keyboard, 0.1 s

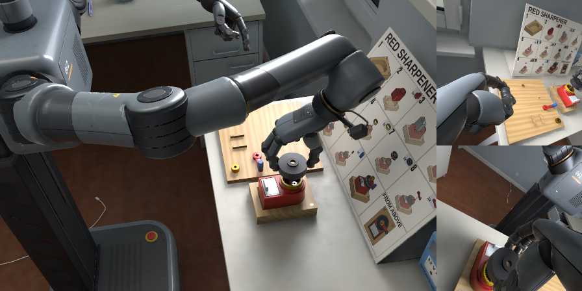R 105 678 613, 1 100 0, -100 1 8, 53, tips 17 12 124, 27 81 124, 6 81 124, -13 42 57. L -35 623 981, -18 58 -80, -94 -35 -5, 0, tips 35 -77 94, 29 -110 121, 6 -40 65, -13 -37 60. Base. Camera 1690, -5 71 70, 100 7 0

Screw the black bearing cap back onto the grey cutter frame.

R> a1 f5 x14
